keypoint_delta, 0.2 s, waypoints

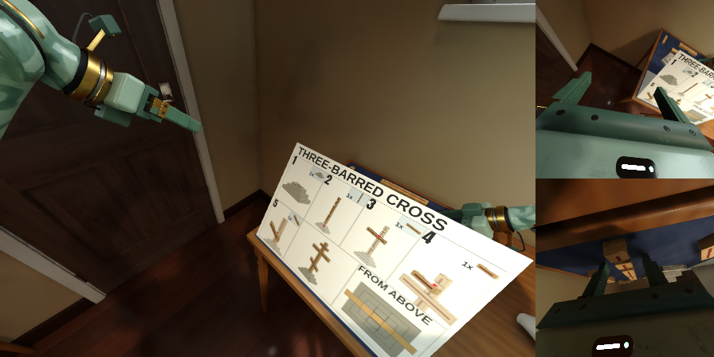R 529 505 372, -49 72 49, -71 0 -71, 58. L -189 168 368, 43 71 57, 84 -8 -54, 110. Base. Camera 522, 0 66 75, 100 0 0

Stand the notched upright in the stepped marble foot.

R500499500462502461540501538 L500499501499502497501502499 B500500500
